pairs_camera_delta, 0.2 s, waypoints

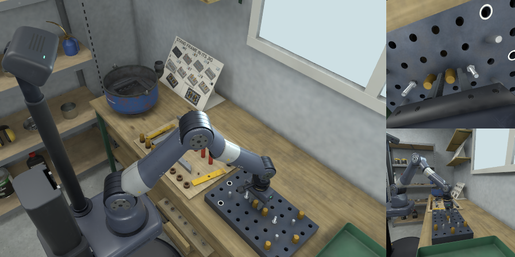R 256 306 1290, 0 73 68, -64 -53 56, 34. Base. Camera 1169, 1 -73 -68

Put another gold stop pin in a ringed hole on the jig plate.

position x=-2 y=-36 z=-32 rotation rx=+0.0 ry=+0.2 rz=+0.3 grip=+3 | base forward=+0 left=+0 turn_left=+0.0
